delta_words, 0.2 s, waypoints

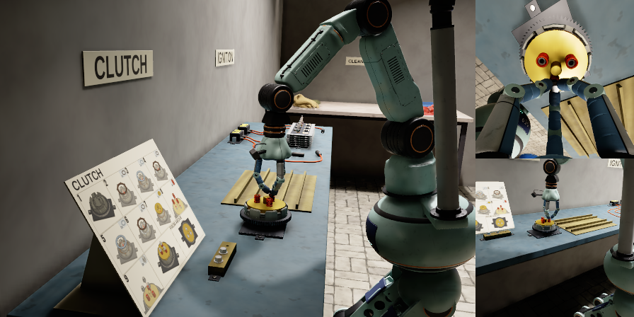R 106 382 1221, 1 100 0, -38 0 93, 8, tips 0 -12 146, 11 6 146, -10 6 146. Base. Camera 476, 1 24 97, 100 -3 0

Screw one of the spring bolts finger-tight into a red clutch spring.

R cw 16 close 8t500513493i487492492m513492492
